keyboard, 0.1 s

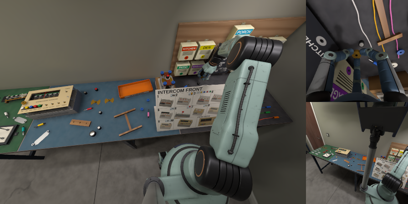R 411 630 603, -3 99 11, -76 5 -64, 18, tips 0 -18 146, 14 8 146, -15 8 147. Base. Head -5 60. Camera 713, 0 87 50, 100 0 0

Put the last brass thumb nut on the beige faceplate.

> a21 r20 s10 q2 x15 thumb 0 2 -1 index -2 -1 -1 middle 1 -1 -1
